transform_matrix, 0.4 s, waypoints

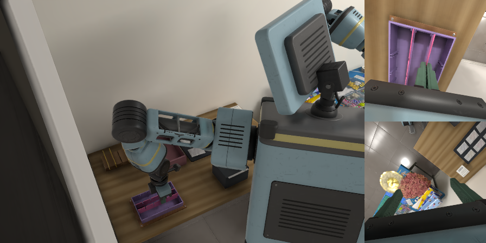R 485 10 456, 0 0 -100, 0 100 0, 110. L 12 508 44, 0 0 -100, -76 -65 0, 1. Base. Camera -695 190 1075, 74 22 -63, 25 -97 -5
right matrix: -1.000 -0.002 -0.001 0.485 -0.002 1.000 0.000 0.010 0.001 0.000 -1.000 0.456; gripper: 0.110
left matrix: 0.646 -0.763 0.002 0.012 -0.763 -0.646 0.004 0.508 -0.002 -0.004 -1.000 0.044; gripper: 0.001
base: 0.000 0.000 0.000

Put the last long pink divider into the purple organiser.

right matrix: -1.000 0.000 0.001 0.485 0.000 1.000 0.000 0.009 -0.001 0.000 -1.000 0.457
left matrix: 0.646 -0.763 0.002 0.012 -0.763 -0.646 0.003 0.508 -0.001 -0.004 -1.000 0.033; gripper: 0.000
